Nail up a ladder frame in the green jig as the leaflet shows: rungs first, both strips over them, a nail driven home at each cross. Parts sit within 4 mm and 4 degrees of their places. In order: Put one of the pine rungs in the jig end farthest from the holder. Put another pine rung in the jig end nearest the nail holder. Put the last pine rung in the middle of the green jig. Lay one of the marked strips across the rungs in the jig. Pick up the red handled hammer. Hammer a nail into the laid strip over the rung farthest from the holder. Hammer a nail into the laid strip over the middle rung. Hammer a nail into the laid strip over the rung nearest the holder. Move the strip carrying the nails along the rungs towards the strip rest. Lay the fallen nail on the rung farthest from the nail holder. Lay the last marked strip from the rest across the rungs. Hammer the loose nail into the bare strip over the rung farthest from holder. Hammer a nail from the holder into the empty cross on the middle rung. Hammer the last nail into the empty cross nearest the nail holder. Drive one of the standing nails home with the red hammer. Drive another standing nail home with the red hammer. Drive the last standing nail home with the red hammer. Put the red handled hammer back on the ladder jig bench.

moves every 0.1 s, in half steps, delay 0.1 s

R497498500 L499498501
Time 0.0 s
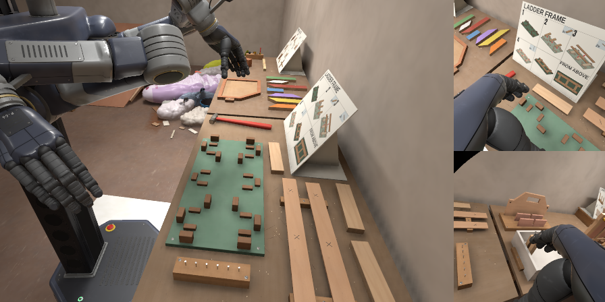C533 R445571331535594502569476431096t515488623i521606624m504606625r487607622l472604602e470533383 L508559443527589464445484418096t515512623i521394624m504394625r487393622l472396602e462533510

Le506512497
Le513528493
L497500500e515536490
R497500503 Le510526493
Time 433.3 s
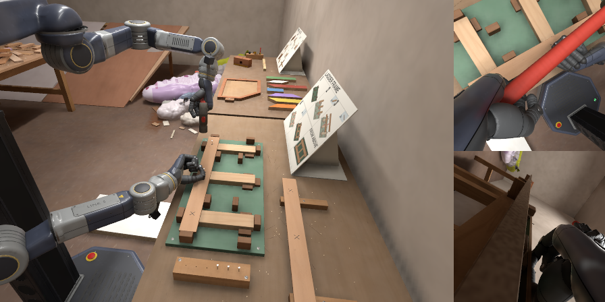C533 R486633422592517535466492594000t517540607i519551608m506544567r490541560l479540554e388622332 L468601460423558473436427524000t535435602i521458564m506460564r490463560l478466557e419546510

R493496496t500499500i500499500
R487492493t500498500i500502500
R480486492499500501500t500497500i500503500 Li500498497m500499498
R474470492496502504500t500495500i499506499m500500501r500500501
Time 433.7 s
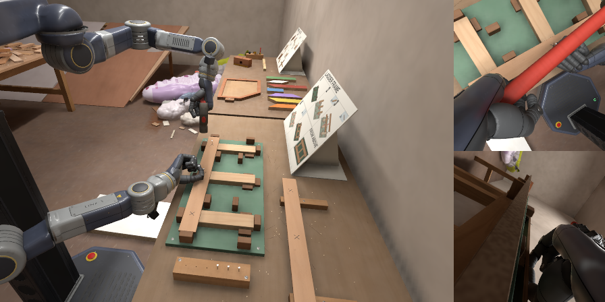C533 R485633421592517535466492594000t517539607i519552609m506544567r490541560l479540554e387623332 L468601460423558473436427524000t535435602i521458564m506460564r490463560l478466557e419546510

R476456493492504509500t500497500i499506500m500500502r500500502l500499502
R484452493489508512500m500500502r500499505l500499504 Lm499499498
R491452492488510513500m500500502l500499504
R498456482489510514500m500500502l500500502
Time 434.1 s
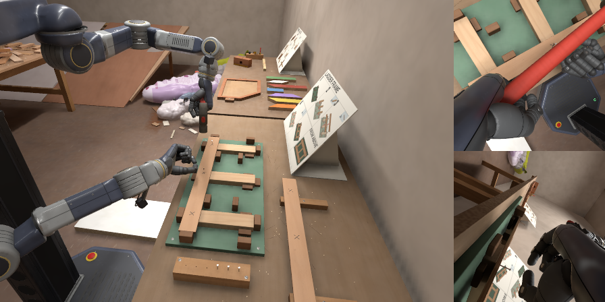C533 R481624420592526530470496595001t517535606i518559608m506544569r490540563l479539557e383623333 L468601460423558473436427524000t535435602i521458564m505460564r490463560l478466557e419546510

R507468449492514514500i500500499m500500502r500500502l500500502 L500496497
R515480415493516513500m500500502 L500496492
R517492398496514510500m500500502 L496494469i501499496
R519500393499514504500m500500502 L494492442497502500500
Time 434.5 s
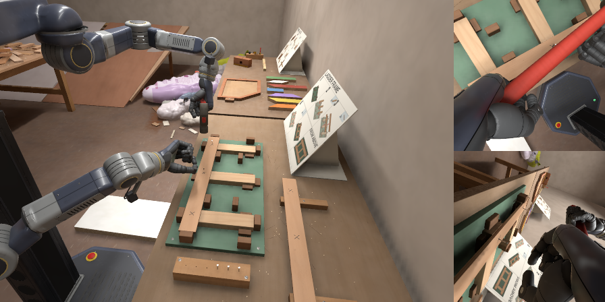C533 R483618406591536518480499598002t517535607i518559608m506544572r490540566l478539560e383623333 L468601458423558473436427524000t535435602i521458564m505460564r490463560l478466557e419546510

R522504393499514504500m500500502 L494492420497504500500i500499496m501500497
R522504393500514506500 L495490404e536498482
R520504395500514506500m500500501 L495490398496502499500e546496475
R519502393499512504500 L495490398497502500500m500499498e550504471
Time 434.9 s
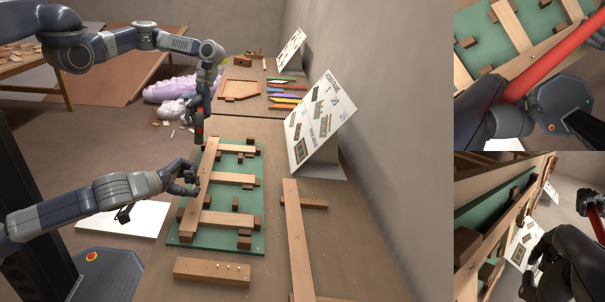C533 R487619383591540509491499600001t517535607i518559608m506544574r490540566l478539560e376623335 L467600440422558475437426525000t535435602i521458564m506460564r490463560l478466557e426546507

R520502395499512504500 L494490403496502499500e550506468
R520504395500514506500e516502498 L494492411496502499500e543502469
R520504395500514506500 L494494434496502499500l500493489e532500475
R522506396500514506500 L495494456r500493491
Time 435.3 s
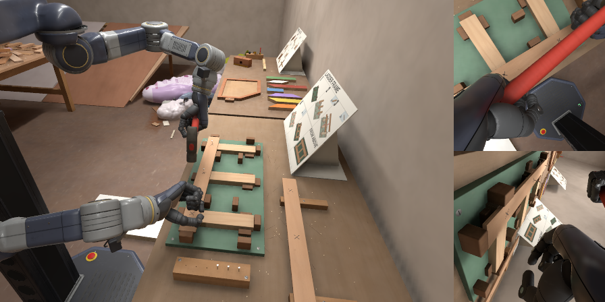C533 R492621359590544500500499600001t517535607i518559608m506544574r490540566l478539560e376622336 L466599420421557477439425526000t535435602i521458564m506460564r490463560l478466557e437546499

R520514406499512504500 L498494479
R519526422499510504500 Ll500493490
R517540450497508503500 Lm500498499r499493492
R514550477499504501500
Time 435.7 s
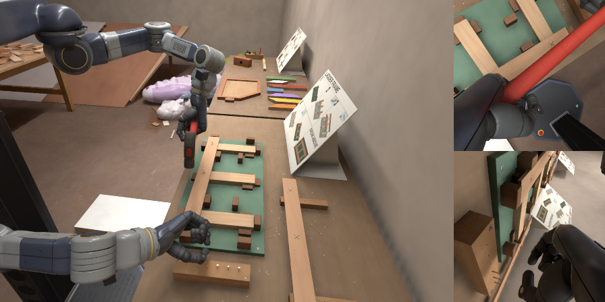C533 R496625339588547493509499600001t517535607i518559608m506544574r490540566l478539560e381623334 L466598416421556477439425526000t535435602i521458564m506460564r491463560l478466557e440545496

R508548491
R506538497 L499496499
R503520500
hold
